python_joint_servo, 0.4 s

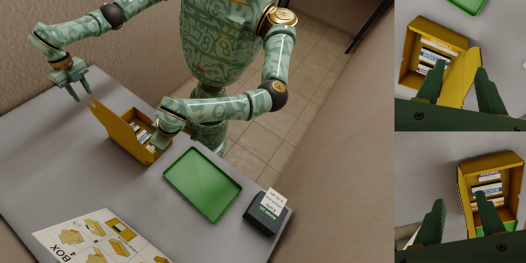R joints 77 16 -40 49 106 -130 -23, 624 -192 246, -1 24 -97, -100 -2 1, 40. L joints 89 30 -80 69 124 -102 -7, 586 164 244, 1 -23 -97, 98 21 -4, 39. Torso joints 361. Base. Camera 833 430 876, -48 -27 -84, -61 79 9
right.servo_j([1.344, 0.275, -0.707, 0.855, 1.851, -2.268, -0.397])
right.gripper.move(0.040)
left.servo_j([1.554, 0.516, -1.404, 1.212, 2.162, -1.784, -0.121])
left.gripper.move(0.039)
torso.move(0.361)
base.move(0.000, 0.000, 0.000)

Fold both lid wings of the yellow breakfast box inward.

right.servo_j([1.343, 0.275, -0.708, 0.860, 1.852, -2.270, -0.391])
left.servo_j([1.560, 0.350, -1.340, 0.863, 2.178, -1.866, -0.470])
